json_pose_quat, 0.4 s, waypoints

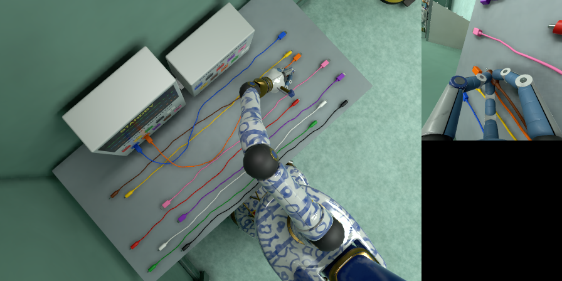R 520 -340 33, -13 -80 -59, 12 58 -81, 6, tips 0 -8 144, 12 3 146, -12 3 146. Base. Camera 454 126 1274, 6 -5 -100, -66 -75 0
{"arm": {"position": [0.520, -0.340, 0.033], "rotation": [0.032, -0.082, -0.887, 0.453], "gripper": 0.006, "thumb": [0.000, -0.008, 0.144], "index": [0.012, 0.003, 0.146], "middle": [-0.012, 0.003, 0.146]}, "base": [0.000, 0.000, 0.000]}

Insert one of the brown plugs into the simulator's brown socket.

{"arm": {"position": [0.527, -0.339, 0.074], "rotation": [0.021, -0.060, -0.889, 0.453], "gripper": 0.000, "thumb": [0.000, -0.004, 0.142], "index": [0.000, 0.000, 0.140], "middle": [0.000, 0.000, 0.140]}}
